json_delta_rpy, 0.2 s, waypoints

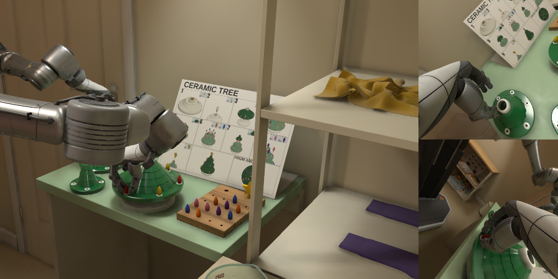R 558 -186 79, 9 21 -97, -54 83 13, 13, tips 16 37 135, 26 66 135, 7 66 135, -11 46 62. L 626 147 152, 0 0 -100, -100 -1 0, 43, tips 14 -21 134, 26 -80 136, 7 -80 135, -11 -43 71. Base. Camera 86 -1229 655, 54 76 -36, 82 -57 2

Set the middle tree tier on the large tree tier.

{"right": {"position": {"x": 0.3, "y": -0.2, "z": 2.0}, "thumb": {"thumb_x": 0.0, "thumb_y": -1.0, "thumb_z": -1.0}, "index": {"index_x": -1.0, "index_y": -0.7, "index_z": -0.1}, "middle": {"middle_x": 0.0, "middle_y": -1.0, "middle_z": 0.0}, "ring": {"ring_x": 0.0, "ring_y": -1.0, "ring_z": 6.0}}, "left": {"position": {"x": 0.0, "y": 0.1, "z": 0.0}, "thumb": {"thumb_x": -0.3, "thumb_y": 0.0, "thumb_z": -0.1}, "index": {"index_x": 0.2, "index_y": -0.5, "index_z": -0.7}, "middle": {"middle_x": 0.0, "middle_y": 0.1, "middle_z": 0.0}, "ring": {"ring_x": 0.0, "ring_y": -0.5, "ring_z": 0.3}}, "base": {"forward": 0.0, "left": 0.1, "turn_left": 0.0}}
